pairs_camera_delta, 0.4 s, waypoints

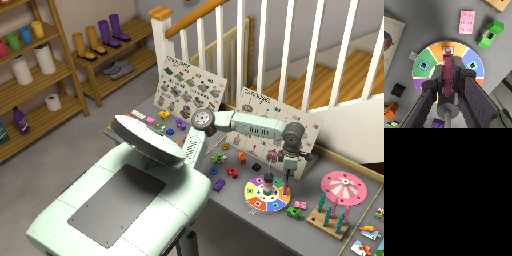R 397 202 1679, 6 73 68, -18 67 -72, 11. Base. Camera 1448, -6 -74 -67

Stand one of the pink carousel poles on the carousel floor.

position x=+0 y=+4 z=+4 rotation rx=+0.1 ry=+0.1 rz=+0.1 grip=-11 | base forward=+0 left=+0 turn_left=+0.0
